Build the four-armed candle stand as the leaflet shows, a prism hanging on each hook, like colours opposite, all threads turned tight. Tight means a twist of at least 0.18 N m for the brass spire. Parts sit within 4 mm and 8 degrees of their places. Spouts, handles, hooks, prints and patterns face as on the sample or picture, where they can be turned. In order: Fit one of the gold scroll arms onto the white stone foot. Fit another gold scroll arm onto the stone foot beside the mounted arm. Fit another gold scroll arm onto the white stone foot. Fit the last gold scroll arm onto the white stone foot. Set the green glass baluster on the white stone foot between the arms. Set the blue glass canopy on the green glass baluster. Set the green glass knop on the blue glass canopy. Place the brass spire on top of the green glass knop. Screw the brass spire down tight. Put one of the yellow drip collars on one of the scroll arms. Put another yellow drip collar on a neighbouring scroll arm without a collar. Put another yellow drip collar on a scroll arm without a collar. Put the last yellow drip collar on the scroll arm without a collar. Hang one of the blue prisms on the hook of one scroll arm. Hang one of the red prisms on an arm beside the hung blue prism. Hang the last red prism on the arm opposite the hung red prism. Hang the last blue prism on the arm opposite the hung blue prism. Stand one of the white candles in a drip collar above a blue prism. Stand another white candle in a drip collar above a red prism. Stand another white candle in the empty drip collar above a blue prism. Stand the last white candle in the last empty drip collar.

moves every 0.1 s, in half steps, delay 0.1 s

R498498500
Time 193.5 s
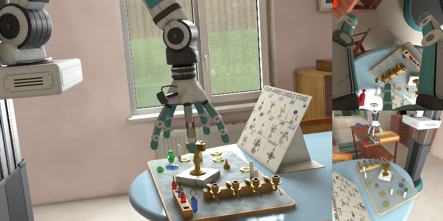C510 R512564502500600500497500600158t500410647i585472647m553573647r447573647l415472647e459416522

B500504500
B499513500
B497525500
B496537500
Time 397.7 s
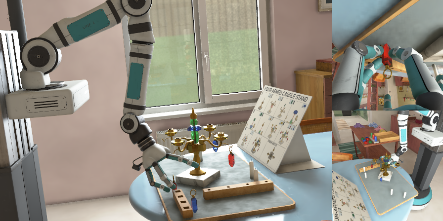C510 R499624588549584477587454516158t500474646i515495648m569595629r431595629l485495647e480470604

Ri490503497l507503499
Ri489503496l508502499
Ri488503495l509500498
Rl511499497
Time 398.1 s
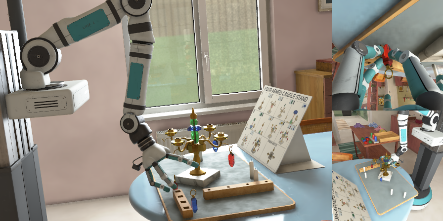C510 R499624588549584477587454516158t500474646i513497649m569595629r431595629l485498650e480470604

hold
Ri489501495
hold
R496498499
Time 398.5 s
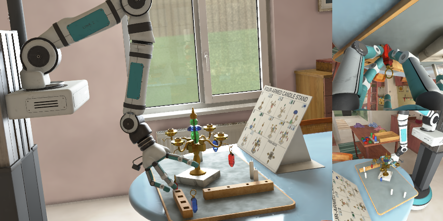C510 R499623588549584477587454516158t500474646i514498649m569595629r431595629l486498650e480470604

R482492499502504502500
R464484502502510502500
R452470514500514502500
R450456530500518502500
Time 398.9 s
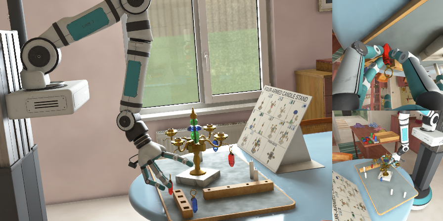C510 R494621589547585475588455511158t500473646i514497650m569595629r431595629l486496650e479468605

R455444548502522502500
R463436559500524502500
R473438559500524502500
R480446554500522502500
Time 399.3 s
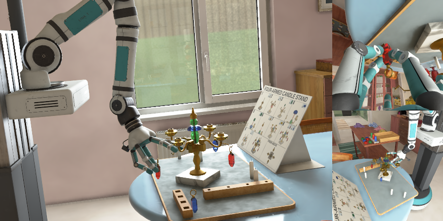C510 R484607601540586468589456494158t500474646i514497650m569595629r431595629l486496650e463452623

R488454549500520502500
R493460546500520500500
R495464545500520500500
R496464547500518500500
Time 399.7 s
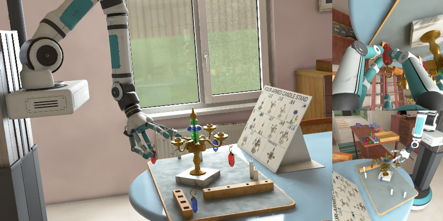C510 R482599611535586463588456482158t500474646i514497650m569595629r431595629l486496650e453445628

R496466553498520500500
R497470559498522500500
R500480573498522498500
R499492583498522498500
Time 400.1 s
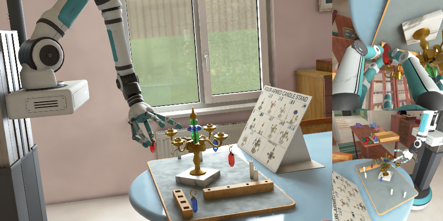C510 R482592626529585456583455468158t500474646i514497650m569595629r431595629l486496650e443441633

R500510587498522498500
R504526585498520498500
R511536567500516498500
R522536547500512498500
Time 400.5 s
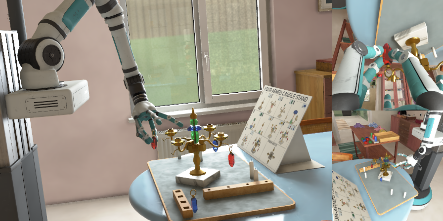C510 R484597644523584450577453457158t500474646i514497650m569595629r431595629l486496650e444450645

R526534524500508500500
R525528506500506500500
R516516497
hold
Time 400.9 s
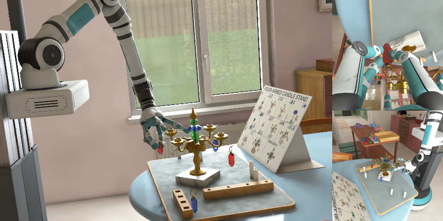C510 R489603647521583449575453454158t500474646i514497650m569595629r431595629l486496650e448457648

hold
hold
R502496498500498500500
R506496497500496500500
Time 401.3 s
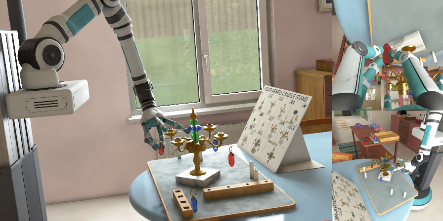C510 R489603647521583449575453454158t500474646i514497650m569595629r431595629l486496650e449457648

R509500492
R512506488
R512510488
R509512491
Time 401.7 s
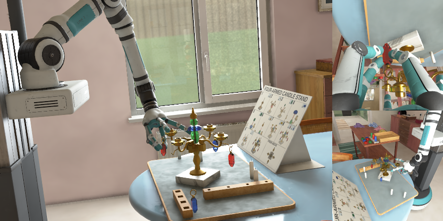C510 R491604646522583449576453455158t500474646i514497650m569595629r431595629l486496650e450458647

hold
R500500498
hold
hold
Ri506498500l493497501
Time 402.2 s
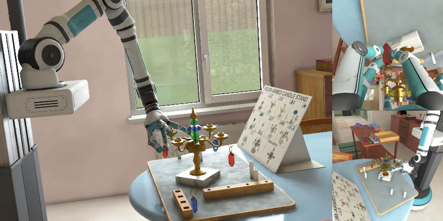C510 R492606645522583449576453455158t500474646i514497650m569595629r431595629l486496650e452459647

Ri507497500
Ri507497500l493497500
Ri507497500l492498500
Ri504498499l493498500
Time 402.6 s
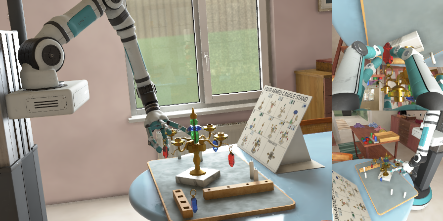C510 R492606645522583449576453455158t500474646i521494649m569595629r431595629l479493650e452459647

Ri502499498l496499499
Rl499499498
hold
Rl502500497
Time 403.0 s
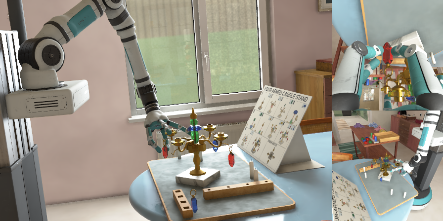C510 R492606645522583449576453455158t500474646i523493647m569595629r431595629l476492649e452459647

Ri500499499
hold
hold
hold
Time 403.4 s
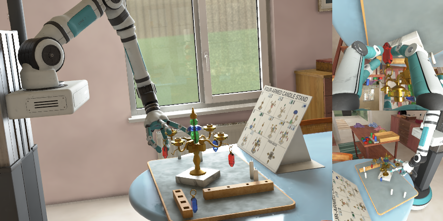C510 R492606645522583449576453455158t500474646i523492646m569595629r431595629l477492646e452459647

Rl499500500
hold
R495484505
R488462516
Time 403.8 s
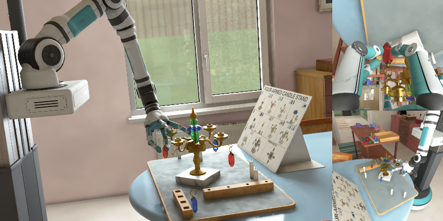C510 R492605645522583449576453455158t500474646i523492646m569595629r431595629l477492646e452459647

R482440515502500500500
R482426503504502499500
R493420483504504499500
R504418465504504499500
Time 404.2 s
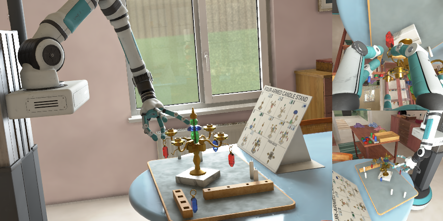C510 R490590647522584451575453453158t500474646i523492646m569595629r431595629l477492646e444447641

R520422448504504499500
R532430432506506499500
R540442421508508499500
R543454414510510498500
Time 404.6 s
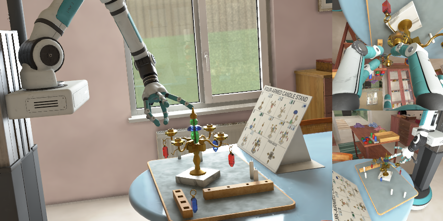C510 R495576635520586454573455448158t500474646i523492646m569595629r431595629l477492646e441437629

R538472409514512500500
R527490406518514499500
R516506400520518499500
R509518395520520499500
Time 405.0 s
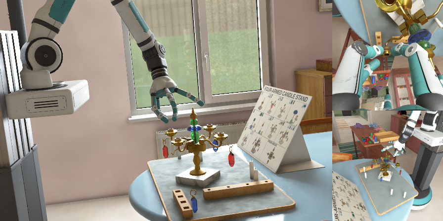C510 R502572615517591463567462436158t500474646i523492646m569595629r431595629l477492646e440431614

R509528393522520500500
R511532393522522500500
R511538395521522503500
R516544398521522503500
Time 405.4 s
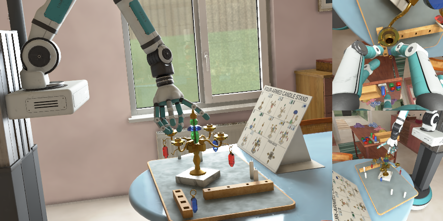C510 R504579592511597477556475421158t500474646i523492646m569595629r431595629l477492646e444430601

R519550402521522503500
R521556405521522503500
R522560409519522505500
R520562412519522507500
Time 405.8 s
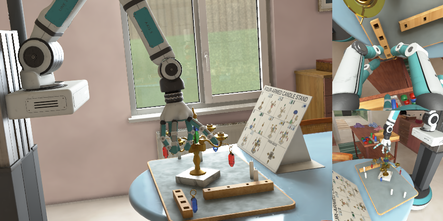C510 R508591572505600492541490409158t500474646i523492646m569595629r431595629l477492646e455437586

R518562414519520507500
R517562420517518505500
R515556431513516504500
R513546445511514504500
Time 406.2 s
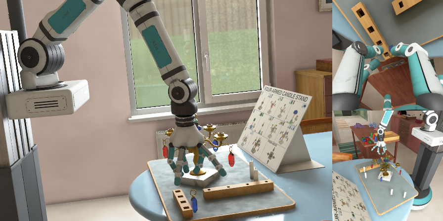C510 R512605554500600506527505404158t500474646i523492646m569595629r431595629l477492646e466451569

R507528466507510503500
R502510488
hold
hold
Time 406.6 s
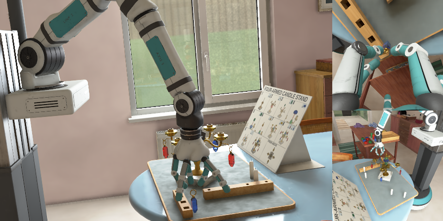C510 R514610548498600510521510403158t500474646i523492646m569595629r431595629l477492646e469459562

R498498500
hold
R498502500
R496520503502498500500
R495538505
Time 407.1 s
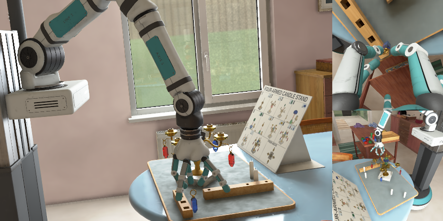C510 R514611548498600510522510403158t500474646i523492646m569595629r431595629l477492646e470461562

R495546505
R497544507502500498500
R499536504
R498526502
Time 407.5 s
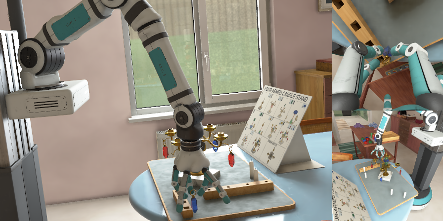C510 R514620549499599511522511403158t500474646i523492646m569595629r431595629l477492646e473466560

R498512502
hold
R498498500
hold
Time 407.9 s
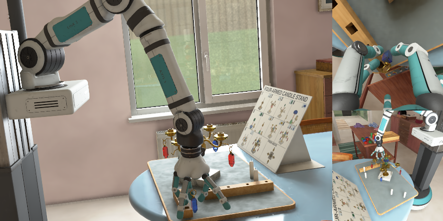C510 R514624549499599511522511403158t500474646i523492646m569595629r431595629l477492646e474469560

Ri493503500l507503500
hold
Ri493503500l507502500
Ri493502500l508502500
Ri492502500l508502500
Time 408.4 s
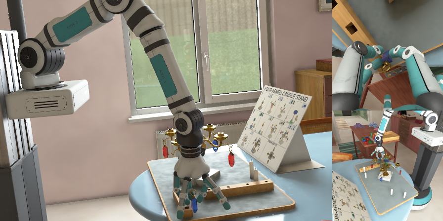C510 R514624549499599511522511403158t500474646i517495647m569595629r431595629l483495647e474469560

Ri491503498l509503498
Ri490503497l510503497
Ri488503495l511503496
hold
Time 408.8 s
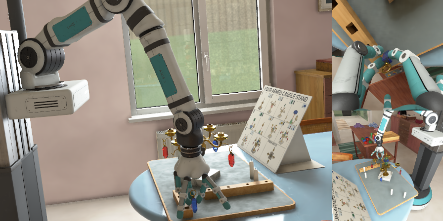C510 R514623549499599511522511403158t500474646i513497648m569595629r431595629l486497649e474469560

Rl511502495
hold
hold
R498482500
R498460500500498500500
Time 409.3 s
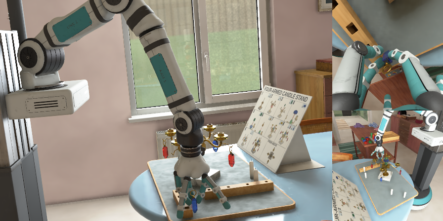C510 R513623549499599511522511403158t500474646i513498649m569595629r431595629l486497649e474468560

R497444505498488498500
R492438513498474498500
R490436524497458496500
R485436535497444496500
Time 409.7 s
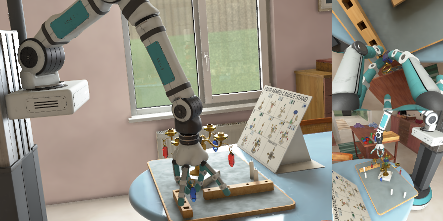C510 R513613551499599510532510406158t500474646i513498649m569595629r431595629l486498649e470460563

R482440541495436497500
R481446544495434497500
R481452544496434499500
R481456544498434498500
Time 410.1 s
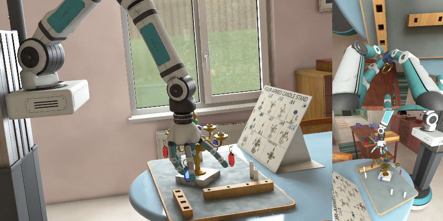C510 R509599560498600505575505434158t500474646i513498649m569595629r431595629l486498649e462446573

R481460546498434500500
R479464546496434501500
R477470548498434500500
R477474548498434500500
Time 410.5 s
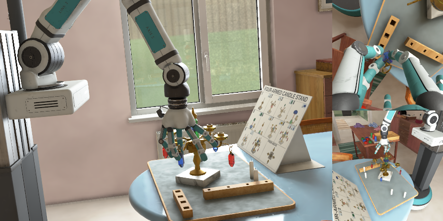C510 R506591569497600502596504474158t500474646i513498649m569595629r431595629l486498649e458440579

R477478548498434502500
R475484547498434502500
R472494541498434502500
R471504535497434505500
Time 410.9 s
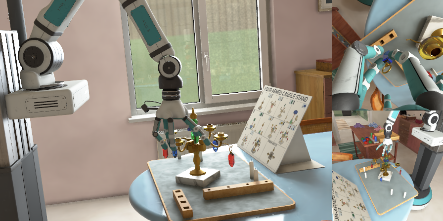C510 R501587580496600498597505524158t500474646i513498649m569595629r431595629l486498649e453436587

R471522523497438505500
R476540514499442504500
R487554510501452504500
R502558512501462504500
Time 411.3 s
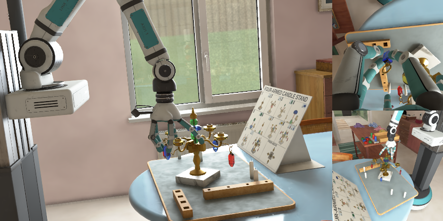C510 R495592586495600493574508566158t500474646i513498649m569595629r431595629l486498649e455437591

R512550514500476502500
R515536516500488500500
R508516509500496500500
R502504502
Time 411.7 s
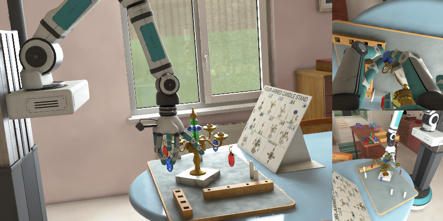C510 R498603589494600492559510580158t500474646i513498649m569595629r431595629l486498649e464445593

R498498498
hold
R500498500
R505498505500498500500
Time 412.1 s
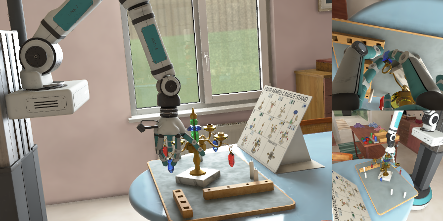C510 R498603589494600492559510580158t500474646i513498649m569595629r431595629l486498649e465446593

R508498511500496500500
R508504513
R508510511
R505512507
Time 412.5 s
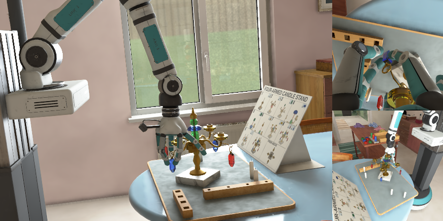C510 R500604592494599492557510581158t500474646i513498649m569595629r431595629l486498649e466447595

R505510507
R503506504
hold
hold
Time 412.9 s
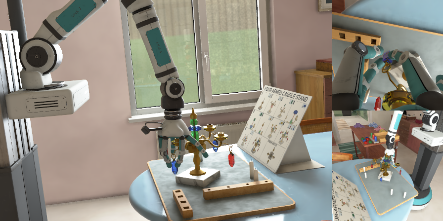C510 R501606593494599492558510581158t500474646i513498649m569595629r431595629l486498649e468449596

Ri506498500l493498500
Ri507498500
Ri507498500l493498500
Ri507497500l492497500
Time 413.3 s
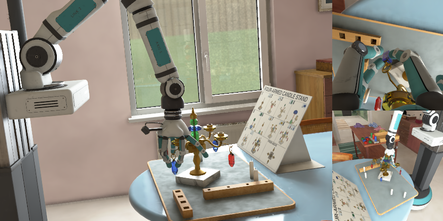C510 R501606593494600492558510581158t500474646i517497648m569595629r431595629l482496649e468449596

Ri505497499l496497499
hold
Rl499498499
Ri501499499l500499499
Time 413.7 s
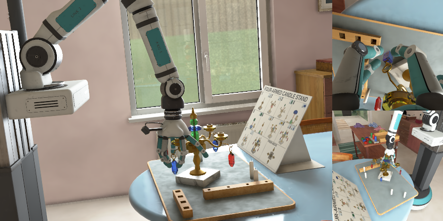C510 R501606593494600492558510581158t500474646i522494648m569595629r431595629l477493648e468449596

hold
hold
R500468502i500499500
R503436504
R503414506
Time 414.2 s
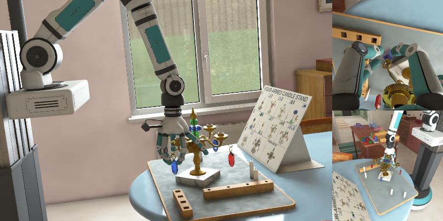C510 R502602594494600492557510581158t500474646i523493647m569595629r431595629l477493647e466447596

R503408506
R503414506
R503432504
R500462500
